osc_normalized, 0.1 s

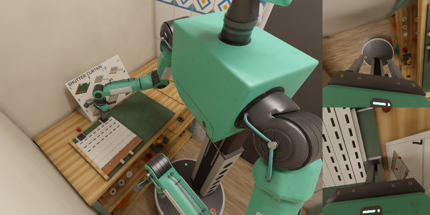R 448 -524 36, 15 8 -99, 44 -90 -1, 9. L 303 81 167, 0 0 -100, 0 -100 0, 74. Base. Camera 399 317 980, -27 -60 -75, -91 41 0

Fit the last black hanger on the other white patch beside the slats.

[0.005, 0.002, 0.000, 0.000, 0.000, 0.000, 1.00, 0.000, 0.000, 0.000, 0.000, 0.000, 0.000, -0.34, 0.000, 0.000, 0.000]
